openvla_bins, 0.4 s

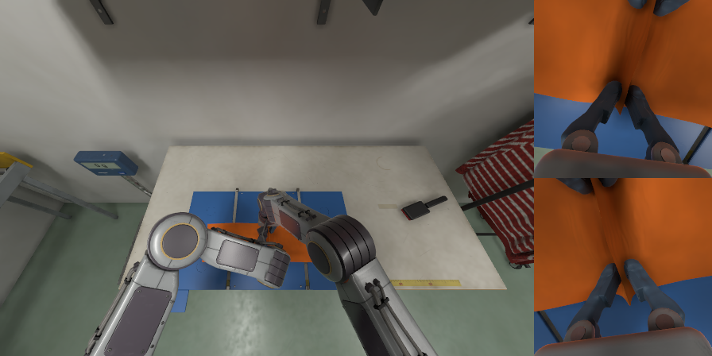R 7 193 670, 0 69 72, -100 0 0, 4. L 7 272 625, 0 28 96, 100 -1 0, 4. Base. Head 0 60. Camera 1559, 0 -50 -87

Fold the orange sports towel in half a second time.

127 123 120 128 128 128 3 127 123 120 128 128 128 3 128 128 128 128 128
